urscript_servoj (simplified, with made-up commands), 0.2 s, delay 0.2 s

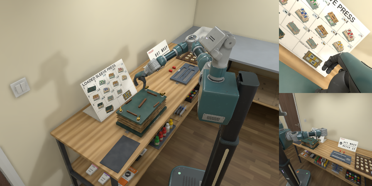R joints 106 71 -122 118 -132 61 -100, 515 -299 146, 0 0 -100, 95 -32 0, 46, tips 16 13 125, 24 74 125, 7 74 125, -10 40 66, -21 40 59. Torso joints 713. Base. Camera 191 928 1062, 20 -76 -61, -97 -26 0
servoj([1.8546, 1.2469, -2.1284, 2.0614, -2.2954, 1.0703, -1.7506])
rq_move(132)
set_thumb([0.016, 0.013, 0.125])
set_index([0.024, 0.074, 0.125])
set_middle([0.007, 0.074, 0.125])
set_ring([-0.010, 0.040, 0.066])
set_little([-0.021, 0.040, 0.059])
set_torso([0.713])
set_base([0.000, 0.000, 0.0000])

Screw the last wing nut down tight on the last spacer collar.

servoj([1.8676, 1.3769, -2.1290, 2.1014, -2.2980, 1.0494, -1.8535])
rq_move(157)
set_thumb([0.015, 0.023, 0.124])
set_index([0.023, 0.075, 0.125])
set_middle([0.006, 0.073, 0.125])
set_ring([-0.010, 0.041, 0.065])
